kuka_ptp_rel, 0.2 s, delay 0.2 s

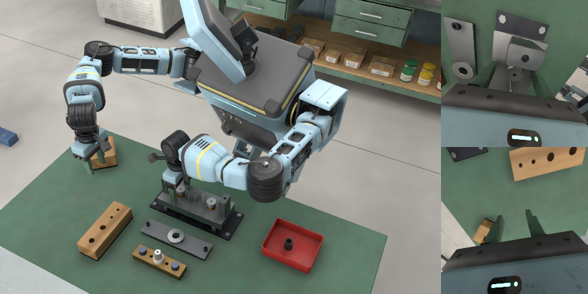R joints 136 43 -102 89 103 -91 -55, 556 -260 183, 0 0 -100, 99 17 0, 46. L joints 121 7 -97 101 -88 83 13, 411 -42 79, -1 0 -100, -99 -16 1, 74. Torso joints 394. Base. Camera 1128 655 1212, -58 -43 -69, -60 80 0

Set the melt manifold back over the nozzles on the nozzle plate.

L: PTP_REL {A1 2.54, A2 0.21, A3 2.72, A4 -0.12, A5 3.07, A6 2.55, A7 -0.30}
